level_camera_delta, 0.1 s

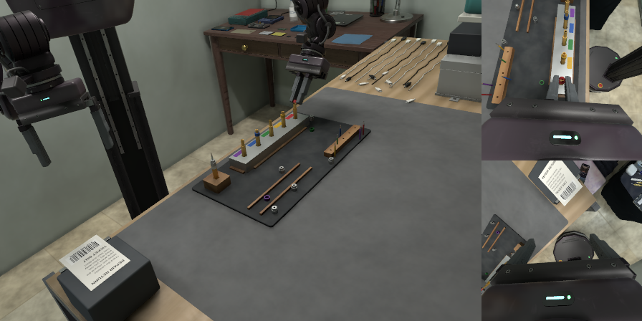R -348 319 594, 12 99 -13, -98 10 -15, 110. L 101 450 989, -42 77 -48, -75 0 66, 11. Base. Camera 539, -7 54 84, 99 13 0

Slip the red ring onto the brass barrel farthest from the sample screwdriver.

R500500500 L499503500500500500489 B500500500
